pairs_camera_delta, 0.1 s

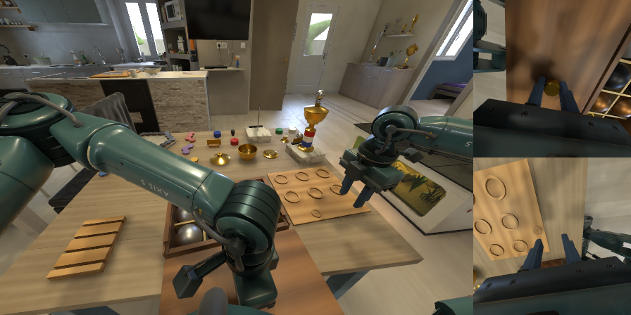R 308 105 435, 0 82 57, 23 55 -80, 38. L 15 236 301, 0 82 57, -24 -55 80, 29. Base. Camera 487, 0 -82 -57

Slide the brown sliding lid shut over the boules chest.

R: position x=+0 y=+0 z=+0 | L: position x=+0 y=+6 z=+4 rotation rx=-0.2 ry=+0.1 rz=-0.2 grip=-11 | base forward=+0 left=+0 turn_left=+0.0
